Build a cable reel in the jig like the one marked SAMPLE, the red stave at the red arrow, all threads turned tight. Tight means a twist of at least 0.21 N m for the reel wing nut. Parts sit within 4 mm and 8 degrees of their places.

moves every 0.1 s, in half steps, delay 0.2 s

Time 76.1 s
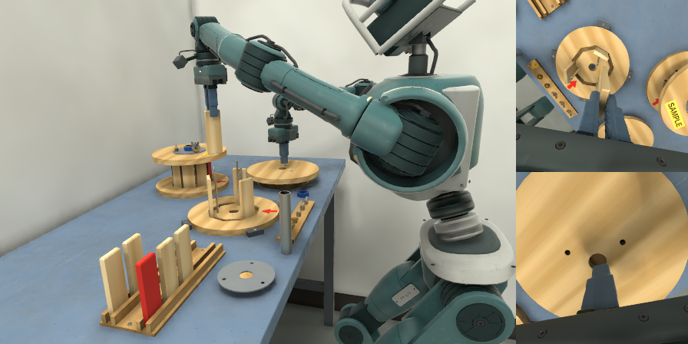C515 R521586584500600500573500568000e595529594 L470534513501600499457501590009e505502452

L507592534500508500500
L502600513
L499602501
L500596500e472534477
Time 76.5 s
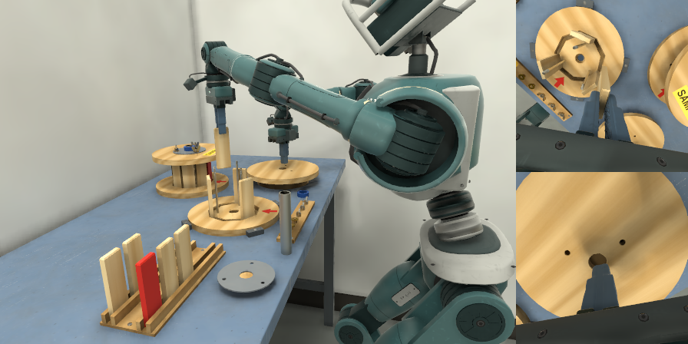C515 R521586584500600500573500568000e595529594 L473555523501600499464502593009e504512456

L500574500
L500548500
L500524500
hold
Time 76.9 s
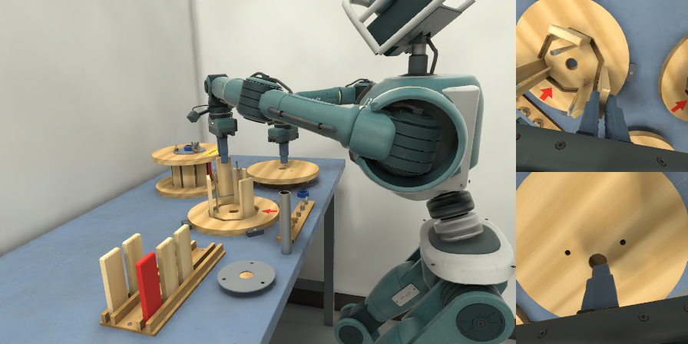C515 R521586584500600500573500568000e595529594 L473571523501600499464501593009e499518453

L500500500500502500500
hold
hold
L501502493
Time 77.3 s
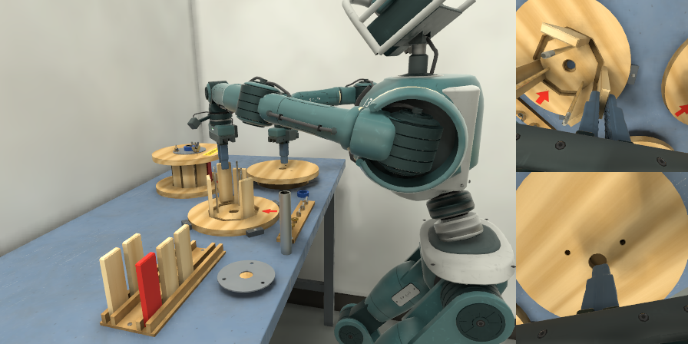C515 R521586584500600500573500568000e595529594 L473573523501600499465501594009e499519453

L504504484
L504510487
L501516496
L500518500
